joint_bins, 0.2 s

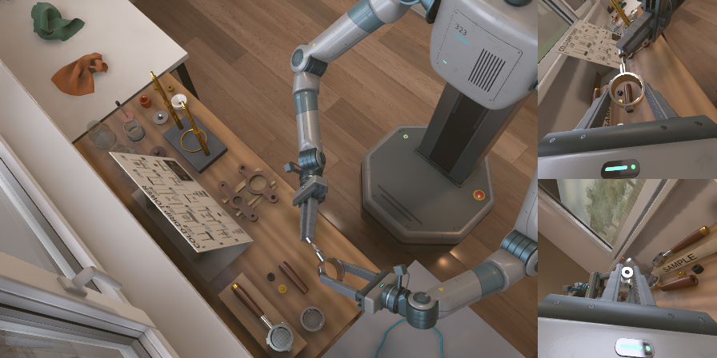R joints 30 32 -61 93 -112 -17 32, 689 -22 897, 72 68 16, 46 -29 -84, 22. L joints 33 24 -23 82 -93 67 -94, 705 97 872, 27 -86 -43, -86 -1 -51, 71. Torso joints 723. Base. Camera 933 271 2148, -20 -36 -91, -74 66 -10

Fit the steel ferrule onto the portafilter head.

132 127 122 125 125 123 135 0 128 128 128 128 128 128 128 121 128 128 128 128
